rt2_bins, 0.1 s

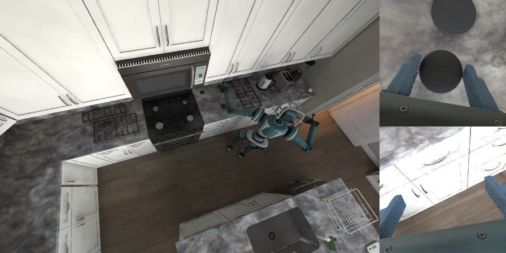R 440 -309 198, 63 44 -64, 57 -82 0, 110. L 278 770 94, 46 28 -84, 51 -86 0, 58. Base. Camera -1108 533 1722, 36 17 -92, 55 -83 6

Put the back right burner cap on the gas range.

0 128 128 128 128 128 128 0 127 129 128 128 128 128 141 128 128 128
